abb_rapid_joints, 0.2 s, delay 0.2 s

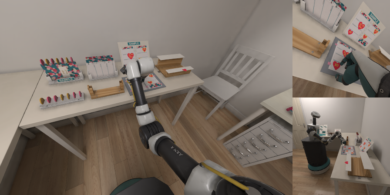R joints 58 0 89 -6 -100 7, 656 -245 829, -5 1 -100, 98 -18 -5, 19, tips 15 23 124, 15 71 125, 7 43 74, -10 41 66, -22 39 60. Torso joints 174. Base. Head -26 34. Camera 178 -41 1262, 60 -36 -71, -43 -90 9
MoveAbsJ [57.5,-0.3,88.5,-6.3,-99.9,7.4], vmax, fine, tool0;
g_MoveTo 19.0;
Set_thumb [14.8,23.3,124.2];
Set_index [14.9,71.4,125.4];
Set_middle [6.7,43.2,74.5];
Set_ring [-9.8,40.6,66.1];
Set_little [-21.7,39.4,59.5];
Set_torso [174.1];
Set_base [0.0,0.0,0.0];
Set_head [-25.9,34.3];

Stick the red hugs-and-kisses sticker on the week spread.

MoveAbsJ [58.3,-0.3,88.7,-6.2,-100.9,7.3], vmax, fine, tool0;
g_MoveTo 18.1;
Set_thumb [14.9,22.8,124.6];
Set_index [14.9,69.6,125.4];
Set_middle [6.7,43.2,74.6];
Set_ring [-9.8,40.6,65.3];
Set_little [-21.2,39.7,58.8];
Set_head [-25.8,34.3];
